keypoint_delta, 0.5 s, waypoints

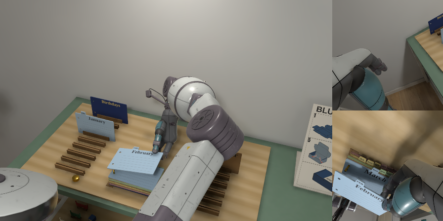R -28 865 901, -32 4 -95, 18 98 -2, 0, tips 21 48 153, 34 66 154, 8 67 153. L -709 742 991, 0 100 0, -21 0 -98, 119, tips 21 13 152, 30 -130 154, 6 -130 154. Base. Camera 985, 0 61 80, 100 -1 0

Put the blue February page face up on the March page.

R502514497494498502496498501t501512496i498493497m500496498 L500500500 B500500500
